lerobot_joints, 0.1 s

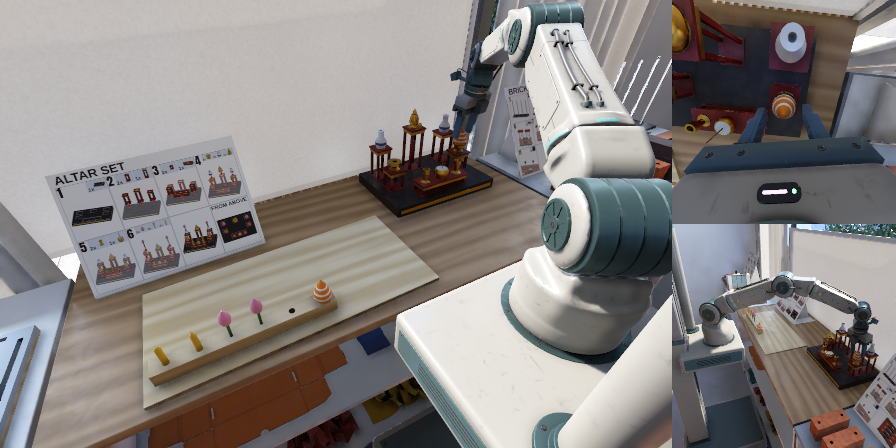R joints 32 61 1 51 6 62 -45, 678 -357 166, 15 3 -99, 18 -98 0, 52. Torso joints 518. Base. Camera -99 413 587, 74 -30 -60, -41 -91 -6
{"j1.pos": 32.2, "j2.pos": 60.8, "j3.pos": 0.9, "j4.pos": 50.9, "j5.pos": 5.8, "j6.pos": 62.2, "j7.pos": -44.8, "grip.pos": 47, "t1.pos": 518.4, "forward.pos": 0.0, "left.pos": 0.0, "turn_left.pos": 0.0}

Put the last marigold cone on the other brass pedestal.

{"j1.pos": 32.1, "j2.pos": 56.1, "j3.pos": 1.2, "j4.pos": 55.2, "j5.pos": 5.6, "j6.pos": 62.6, "j7.pos": -45.3, "grip.pos": 47, "t1.pos": 518.4, "forward.pos": 0.0, "left.pos": 0.0, "turn_left.pos": 0.0}
